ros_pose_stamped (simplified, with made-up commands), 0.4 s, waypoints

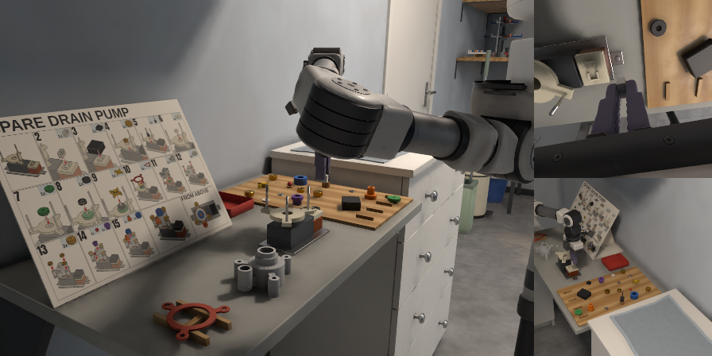R 568 -105 119, 0 0 -100, -23 -97 0, 9. Base. Camera 419 858 363, 26 -93 -26, -96 -27 1
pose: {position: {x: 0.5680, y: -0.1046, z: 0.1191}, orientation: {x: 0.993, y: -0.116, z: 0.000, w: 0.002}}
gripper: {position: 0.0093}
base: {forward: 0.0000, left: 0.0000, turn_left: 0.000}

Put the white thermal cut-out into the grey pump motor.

pose: {position: {x: 0.5895, y: -0.0644, z: 0.0886}, orientation: {x: 0.989, y: -0.151, z: 0.001, w: -0.002}}
gripper: {position: 0.0000}
base: {forward: -0.0004, left: -0.0001, turn_left: 0.000}
